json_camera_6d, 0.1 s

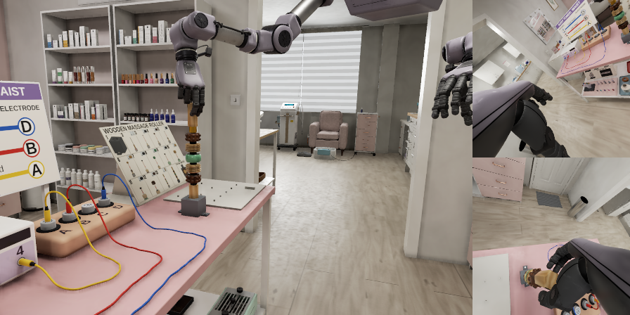R -134 -152 1040, -17 85 50, 39 53 -75, 42, tips 15 18 124, 23 75 125, 5 75 125, -11 40 66, -27 38 59. L 493 -92 765, -7 100 -6, 86 9 50, 96, tips 15 12 123, 26 -105 124, 5 -106 125, -16 -106 122, -40 -102 103. Base. Camera 1141, 1 -98 -18
{"right": {"position": [-0.134, -0.152, 1.040], "rotation": [0.903, -0.068, 0.424, 0.393, 0.529, -0.752], "gripper": 0.042, "thumb": [0.015, 0.018, 0.124], "index": [0.023, 0.075, 0.125], "middle": [0.005, 0.075, 0.125], "ring": [-0.011, 0.040, 0.066], "little": [-0.027, 0.038, 0.059]}, "left": {"position": [0.493, -0.092, 0.765], "rotation": [-0.501, 0.016, 0.865, 0.862, 0.095, 0.498], "gripper": 0.096, "thumb": [0.015, 0.012, 0.123], "index": [0.026, -0.105, 0.124], "middle": [0.005, -0.106, 0.125], "ring": [-0.016, -0.106, 0.122], "little": [-0.040, -0.102, 0.103]}, "base": [0.000, 0.000, 0.000]}

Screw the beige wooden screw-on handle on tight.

{"right": {"position": [-0.133, -0.153, 1.041], "rotation": [0.609, -0.137, 0.781, 0.729, 0.483, -0.484], "gripper": 0.042, "thumb": [0.015, 0.018, 0.124], "index": [0.023, 0.075, 0.125], "middle": [0.005, 0.075, 0.125], "ring": [-0.012, 0.040, 0.066], "little": [-0.027, 0.038, 0.059]}, "left": {"position": [0.493, -0.092, 0.765], "rotation": [-0.501, 0.016, 0.865, 0.862, 0.094, 0.498], "gripper": 0.096, "thumb": [0.015, 0.012, 0.123], "index": [0.026, -0.105, 0.124], "middle": [0.005, -0.106, 0.125], "ring": [-0.016, -0.106, 0.122], "little": [-0.040, -0.102, 0.103]}, "base": [0.000, 0.000, 0.000]}
